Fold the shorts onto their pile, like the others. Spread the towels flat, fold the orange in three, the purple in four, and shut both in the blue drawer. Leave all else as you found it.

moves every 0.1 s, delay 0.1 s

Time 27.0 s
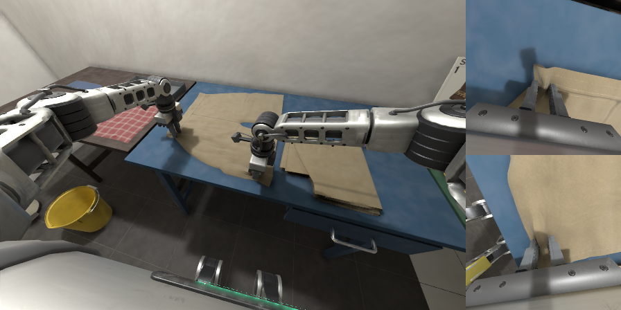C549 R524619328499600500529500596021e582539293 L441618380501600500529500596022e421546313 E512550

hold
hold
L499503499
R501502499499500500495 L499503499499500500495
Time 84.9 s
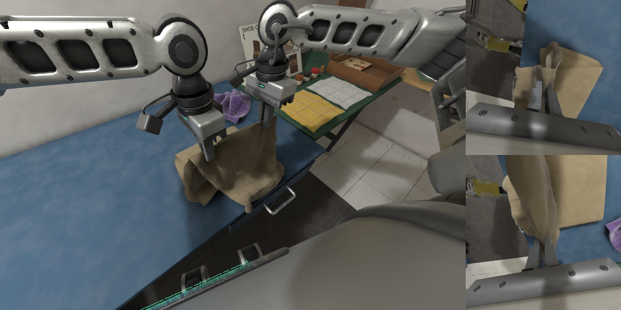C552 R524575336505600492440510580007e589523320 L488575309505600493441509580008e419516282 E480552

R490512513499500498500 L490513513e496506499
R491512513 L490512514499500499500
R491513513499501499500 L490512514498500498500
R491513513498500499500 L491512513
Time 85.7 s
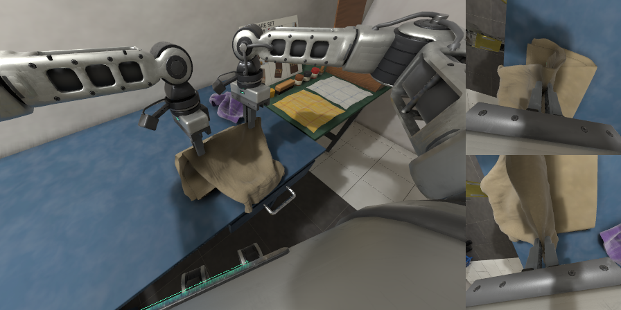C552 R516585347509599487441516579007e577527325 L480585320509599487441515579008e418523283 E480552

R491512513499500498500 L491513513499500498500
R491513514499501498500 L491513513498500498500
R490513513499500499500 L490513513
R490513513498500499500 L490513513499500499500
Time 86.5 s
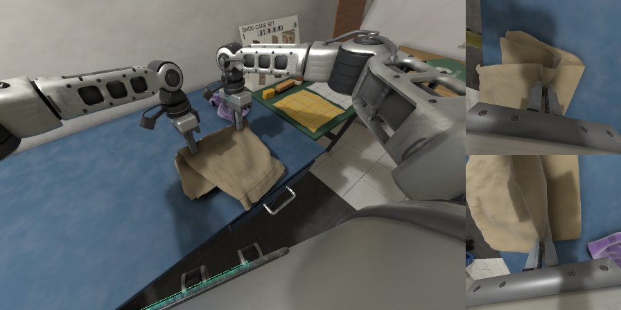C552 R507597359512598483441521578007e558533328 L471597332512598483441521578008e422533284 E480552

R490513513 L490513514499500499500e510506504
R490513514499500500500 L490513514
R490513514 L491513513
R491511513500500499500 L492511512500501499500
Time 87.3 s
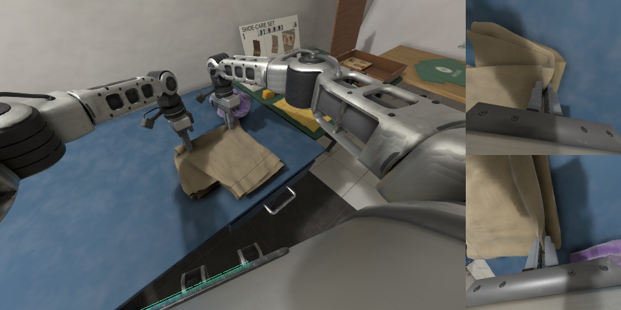C552 R500607369514597480442524578007e538539326 L464607342514597481442524578008e430539287 E480552

hold
R499501501
hold
hold
hold
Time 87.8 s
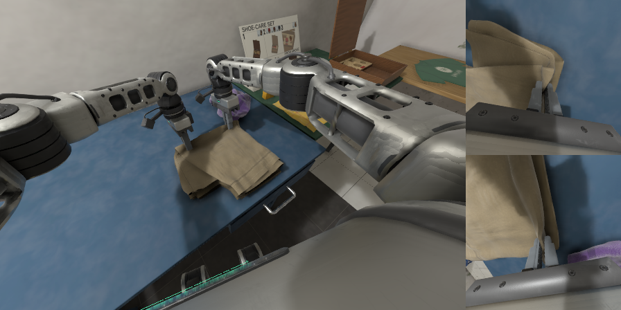C552 R499607369514597481442524578007e537540326 L463607342514597481442524578008e430539287 E480552

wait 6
R500501501500500500513 L500501500500500500512
R500502501500500500533 L500503500499500500532
R500503500 L500503500
R500503500 L500502500
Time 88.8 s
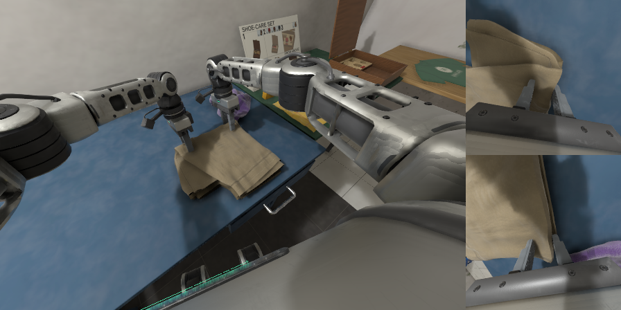C552 R499608369514597481442524578040e537540326 L463608342514597480442524577040e431539287 E480552

L500501500
hold
hold
hold
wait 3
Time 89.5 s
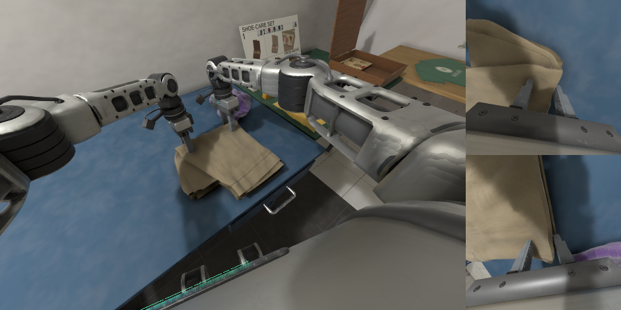C552 R499608369514597481442524578040e537540326 L463608342514597480442524578040e431540287 E480552

R499499502502500502500 L498499503503500501500
R497497505504500503503 L497497505505500503504
R494494508506500505500 L495495508507500505500
R493492509508500506503 L494492509508500506500
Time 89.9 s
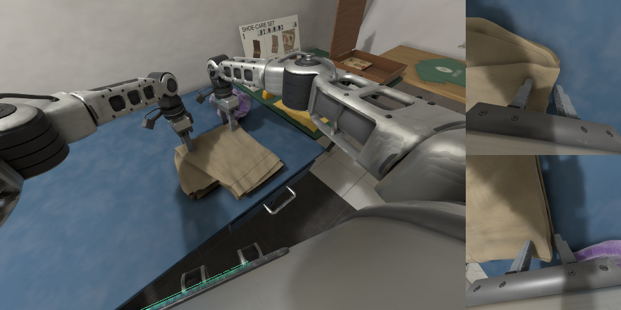C552 R498607371510599486441517579043e540539327 L462607344510599486441517579044e429538287 E480552

R495487508507500505500 L494487507507500505500
R496483505505500504500 L496482505505500503504
R497479503504500503500 L497479504503500502500e497484501
R498477502503500502504 L498477503502500502500
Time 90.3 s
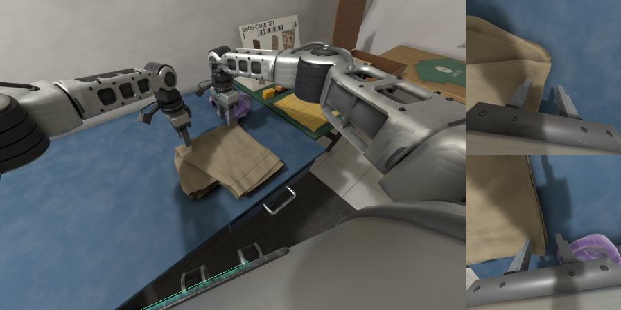C552 R496600374504600495440507580046e546535328 L460600347504600494440507580048e426532286 E480552

R500477502502500501500 L499477500502500502500
R501478501502500501503 L498478498502500501505
R504479500 L498479497502500501500
R507479500501500501503 L498479494502500501503
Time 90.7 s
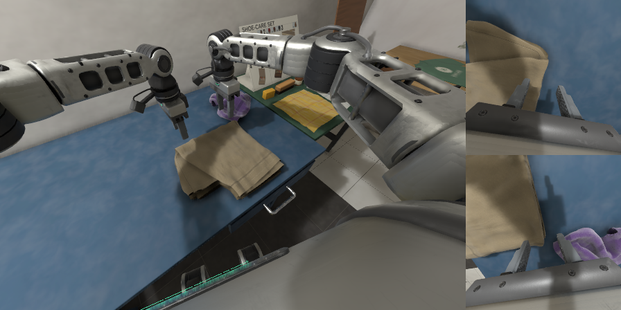C552 R497591374502600498440503580053e550530329 L459590346502600498440503580053e423526285 E480552

R508479500501500502500 L498480491501500501500
R510480499501500501503e516486499 L497480490501500501503
R511482499501500500500 L498482489
R510485499501500500500 L498485489e490488494
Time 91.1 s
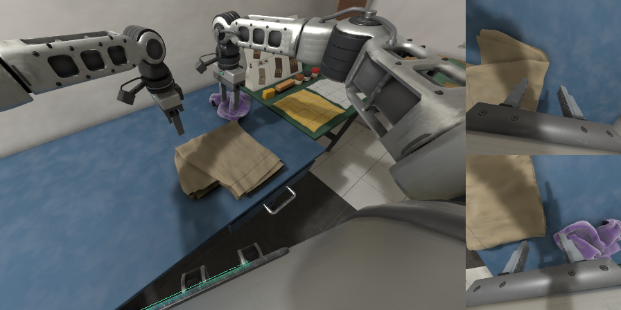C552 R501582374501600500440501580059e556524329 L458582342501600500440501580059e418521283 E480552

R508489499 L498489492500500500500
R507492500 L498492494
hold
R501499500 L500499499
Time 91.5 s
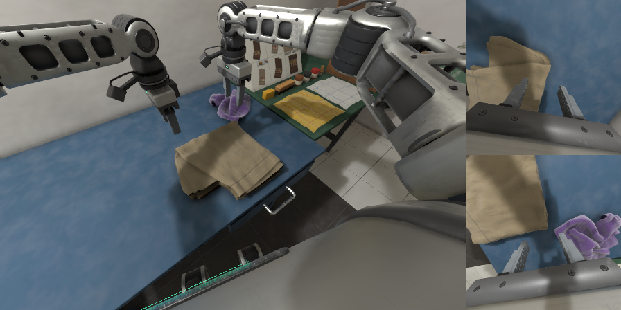C552 R504579374500600500440500580059e559523328 L458579339501600500440500580059e416519281 E480552

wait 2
B500500504
B500500515
B500500530
R498500499 B500500545
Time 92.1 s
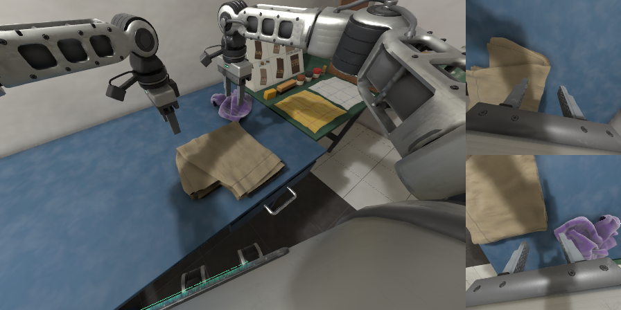C552 R504579374500600500440500580059e558523329 L458579339500600500440500580059e415519280 E480552

L498500500 B500500557
R498500500 B500500565
L499500499 B500500570
B500500571
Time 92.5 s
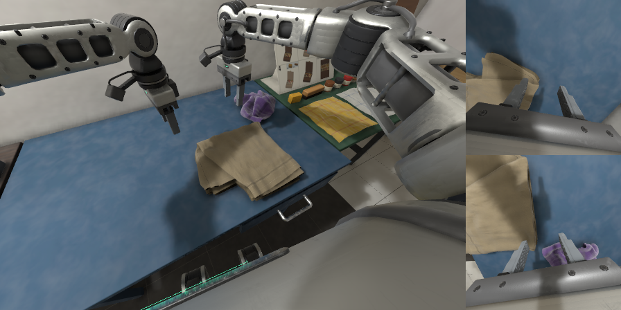C552 R503579374500600500440500580059e556523330 L457579339501600500440501580059e414519278 E480552

B500500567
B500500560
B500500549
B500500535
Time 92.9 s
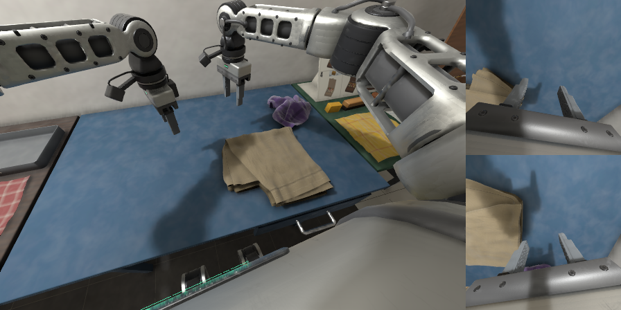C552 R503579374501600500440501580059e557523329 L457579339501600500440501580059e414519279 E480552

R501500500 L501500501500500501500 B500500520
R502500500500500501500
L502500501
R501500500 L501500500
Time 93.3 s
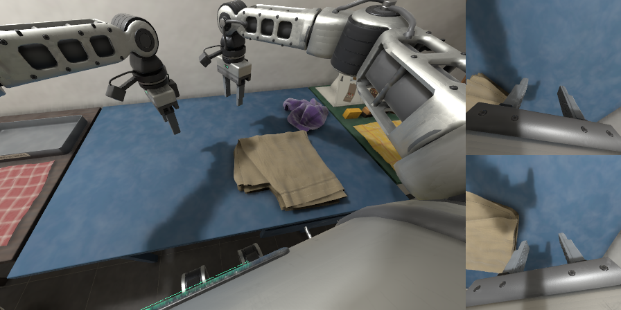C552 R504579374500600500440500580059e560523328 L458579339500600500440500580059e416519281 E480552

hold
hold
hold
E499499
E490487
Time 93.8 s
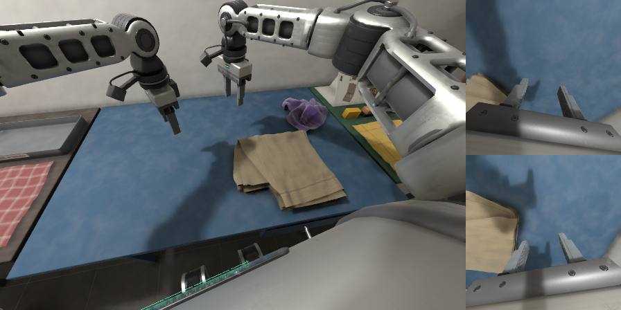C552 R504579374500600500440500580059e560523328 L458579339500600500440500580059e416519281 E480552

E476469
E466457
E471463
hold
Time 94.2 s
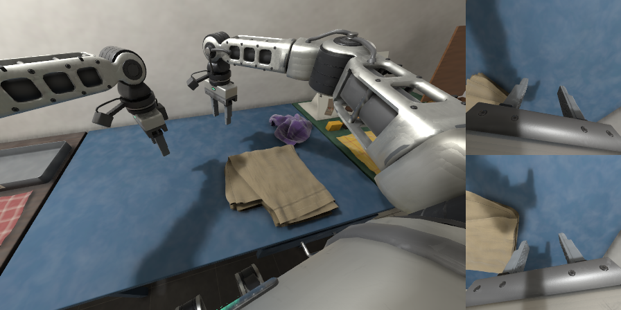C544 R488581371500600500431500573059e549526332 L446581332500600500431500573059e411521269 E474544

hold
hold
hold
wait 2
R505500500500502500500
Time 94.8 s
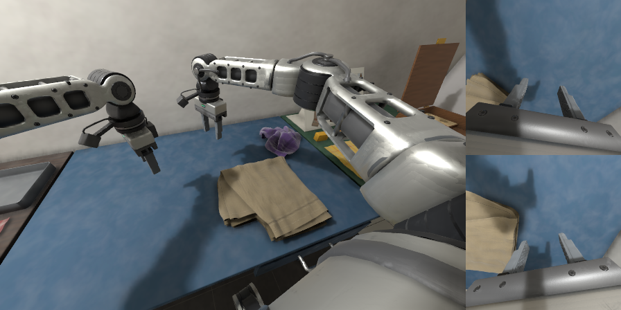C542 R484582370500600500430500571059e546526333 L443582330500600500430500571059e410522267 E472542

R512500500500505500500
R520500500500508500500
R526500500500511500500
R531501500500514500500
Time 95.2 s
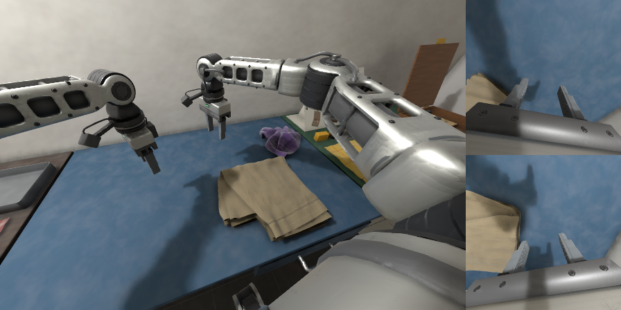C542 R489582370500600500435500576059e551526333 L443582330500600500430500571059e410522267 E472542

R534501500500515500500
R535501501500516500500
R534501501500516500500
R532502502500516500500
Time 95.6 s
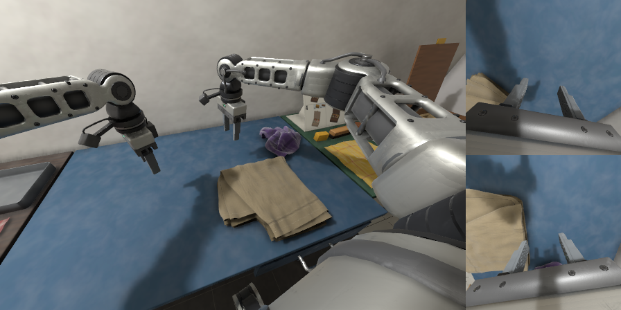C542 R505582371500600500456499590059e568526331 L443582330500600500430500571059e410522267 E472542

R531502503499516500497
R530502503499516500500
R529502503500515499500
R527502504500515499500
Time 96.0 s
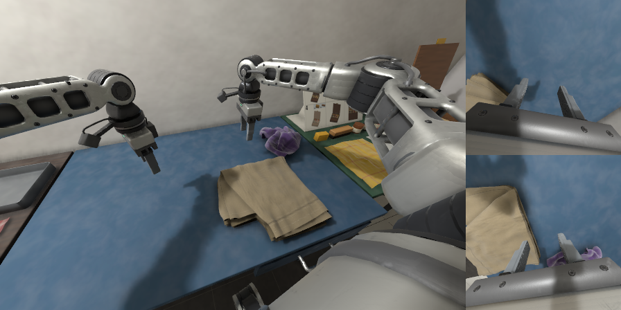C542 R518583372499600500478500598056e577527328 L443582330500600500430500571059e410522267 E472542

R526502505500516500500
R525503506500516500500
R523503506500516500500
R522503507500516500500
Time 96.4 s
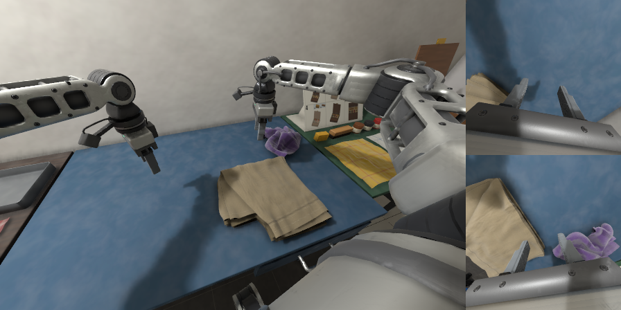C542 R528584374500600500499500600056e583528326 L443582330500600500430500571059e410522267 E472542

R521504508500516500500
R521505509500516500500
R520505509500515500500
R519506510500515500500
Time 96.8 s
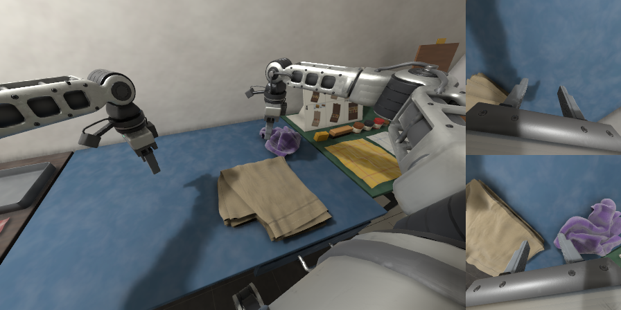C542 R537586377500600500523500597056e587529324 L443582330500600500430500571059e410522267 E472542

R518507510500516500500
R517508510500516499500e501499499
R516509509500516499497
R515510509500516500497
